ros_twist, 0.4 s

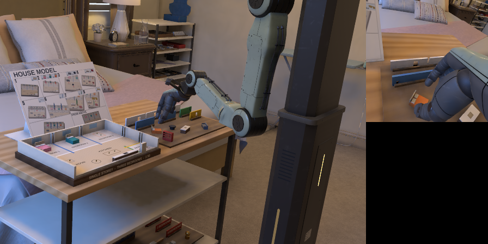R 578 -114 83, 26 27 -93, 80 -60 5, 26, tips 19 25 149, 20 87 150, 8 53 89, -13 48 79. Base. Camera -610 1330 658, 57 -77 -30, -78 -61 10

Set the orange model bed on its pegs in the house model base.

twist: {linear: {x: -0.013, y: -0.039, z: -0.025}, angular: {x: 0.17, y: 0.00, z: -0.20}}
gripper: {position: 0.026}
thumb: {thumb_x: 0.000, thumb_y: 0.000, thumb_z: 0.000}
index: {index_x: 0.000, index_y: 0.000, index_z: 0.000}
middle: {middle_x: 0.000, middle_y: 0.000, middle_z: 0.000}
ring: {ring_x: 0.000, ring_y: 0.000, ring_z: 0.000}
cmd_vel: {linear: {x: 0.000, y: 0.000}, angular: {z: 0.000}}
